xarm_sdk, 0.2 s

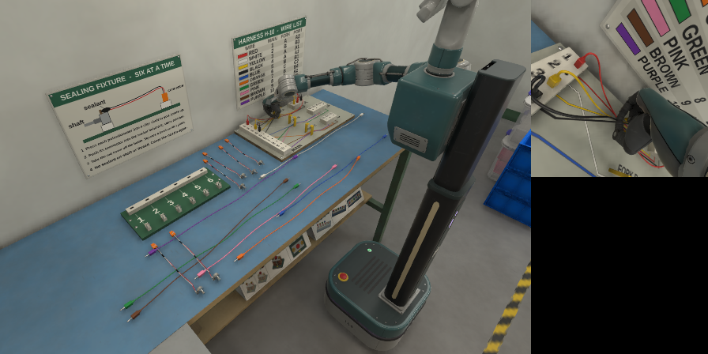R 684 32 835, 0 -20 -98, 100 3 0, 0, tips 17 39 107, 19 50 108, 7 44 67, -10 41 60, -22 41 54. Base. Camera -260 967 1608, 55 -52 -65, -69 -73 -1
arm.set_servo_cartesian([684.4, 32.0, 834.5, -179.9, 11.3, 91.8])
arm.set_gripper_position(0)
arm.move_thumb(17.2, 39.0, 106.6)
arm.move_index(19.4, 49.8, 107.7)
arm.move_middle(6.6, 43.9, 66.5)
arm.move_ring(-10.4, 41.1, 59.6)
arm.move_little(-21.7, 41.1, 53.6)
base.move(0.0, 0.0, 0.0)

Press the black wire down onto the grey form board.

arm.set_servo_cartesian([685.4, 32.3, 824.7, -179.8, 7.7, 90.3])
arm.move_thumb(17.8, 43.1, 104.5)
arm.move_index(20.3, 46.1, 105.7)
arm.move_middle(6.4, 44.0, 66.2)
arm.move_ring(-10.5, 41.2, 59.8)
arm.move_little(-21.4, 41.0, 53.6)
base.move(0.1, 0.0, 0.0)
